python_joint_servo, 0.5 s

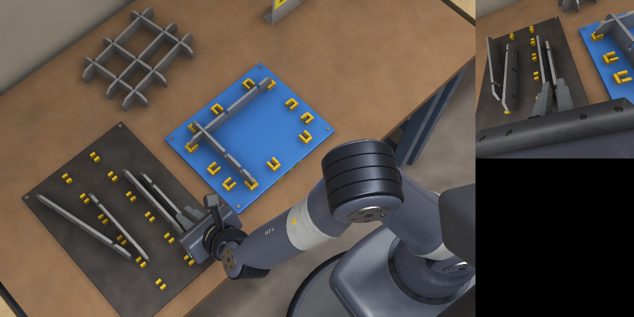R joints -63 40 108 -96 40 -42, 396 355 919, 77 13 -62, 17 -99 0, 12. Torso joints 504. Base. Camera -59 516 2209, 35 -22 -91, -54 -84 -1
arm.servo_j([-1.106, 0.692, 1.888, -1.672, 0.690, -0.738])
arm.gripper.move(0.012)
torso.move(0.504)
base.move(0.000, 0.000, 0.000)

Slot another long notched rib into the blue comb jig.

arm.servo_j([-1.106, 0.759, 1.887, -1.753, 0.700, -0.632])
